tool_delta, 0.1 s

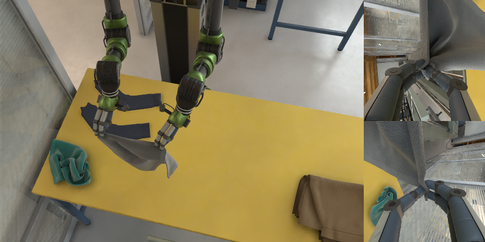R -338 1150 576, -29 50 -82, -21 -87 -45, 0, tips 0 -6 145, 12 9 147, -12 8 147. L -112 1138 515, -57 39 -73, 24 92 31, 0, tips 0 9 145, 12 -6 147, -12 -4 147. Base. Camera 2328, -3 88 47, 100 3 0

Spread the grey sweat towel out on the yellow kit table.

R506519485489507492500t500532478i500472484m500473485 L496490485504494498500t500466477i500527484m500527483
